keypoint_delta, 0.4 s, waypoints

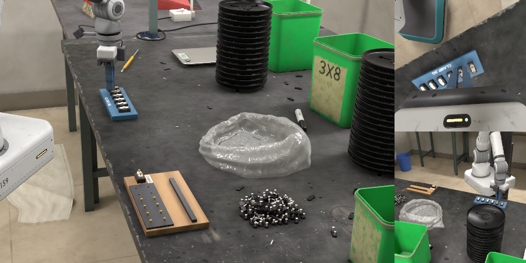R -229 578 1567, 0 100 0, 7 0 100, 10. Camera 1385, 1 42 91, 100 -3 0

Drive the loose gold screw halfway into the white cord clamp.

R502501494528500507474500494
